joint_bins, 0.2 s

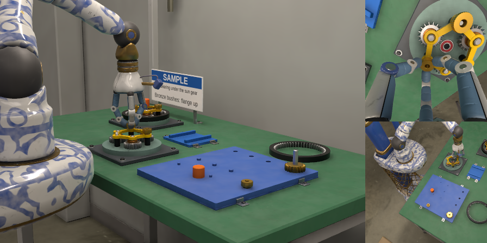R joints -70 49 -61 106 51 57 165, 472 198 895, 2 0 -100, -100 -3 -2, 19, tips 0 -17 146, 18 10 146, -13 7 145. Torso joints 530. Base. Camera -350 -1003 1223, 63 74 -22, 76 -65 0

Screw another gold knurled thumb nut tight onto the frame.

128 128 128 128 128 128 128 8 128 127 129 128 128 128 126 129 129 128 128 128 128
